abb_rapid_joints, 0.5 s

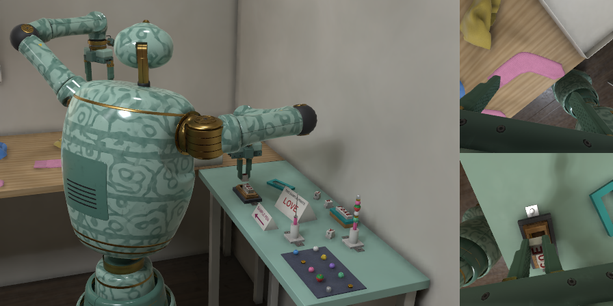R joints 106 30 -106 106 116 -90 47, 477 -110 68, 0 0 -100, 83 -56 0, 19. L joints 32 128 -10 108 163 -110 44, 349 476 335, 0 0 -100, 0 -100 0, 110. Torso joints 239. Base. Camera -990 -1111 823, 76 55 -36, 60 -80 3
T_ROB_R: MoveAbsJ [106.1,30.1,-105.9,106.4,115.8,-90.2,46.8], vmax, fine, tool0;
T_ROB_R: g_MoveTo 18.9;
T_ROB_L: MoveAbsJ [31.8,127.6,-10.4,107.6,163.2,-110.5,43.6], vmax, fine, tool0;
T_ROB_L: g_MoveTo 110.0;
Set_torso [239.4];
Set_base [0.0,0.0,0.0];

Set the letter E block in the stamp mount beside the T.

T_ROB_R: MoveAbsJ [102.9,30.0,-106.6,105.3,111.9,-88.3,45.9], vmax, fine, tool0;
T_ROB_R: g_MoveTo 12.8;
Set_base [0.0,0.1,0.0];
